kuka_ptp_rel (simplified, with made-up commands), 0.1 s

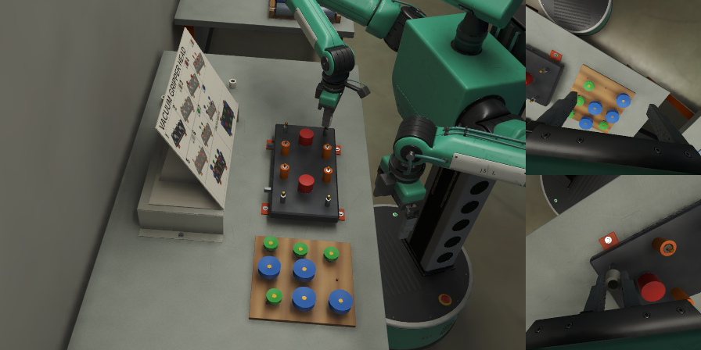R joints 110 36 -104 137 -80 77 -44, 358 -107 102, 0 0 -100, 61 79 0, 23. L joints -8 120 24 120 123 -87 37, 424 382 264, 0 0 -100, 0 100 0, 110. Torso joints 581. Base. Camera 945 1016 1151, -23 -65 -72, -96 28 5

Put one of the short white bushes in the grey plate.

R: PTP_REL {A1 -0.59, A2 -0.22, A3 -0.43, A4 0.01, A5 -0.92, A6 -0.27, A7 0.33}
R: GRIP(14.0)
